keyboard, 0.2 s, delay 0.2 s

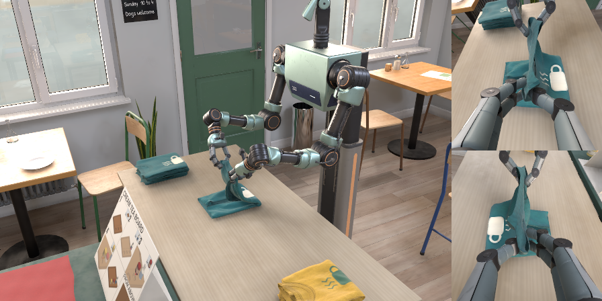R -51 877 1676, 16 73 -66, -89 -18 -41, 0, tips 0 -11 147, 12 6 147, -12 5 147. L 9 876 1544, -40 73 55, 89 18 41, 0, tips 0 6 146, 12 -6 147, -12 -6 148. Base. Camera 1035, -2 43 90, 100 4 0

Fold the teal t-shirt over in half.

R> d1 r1
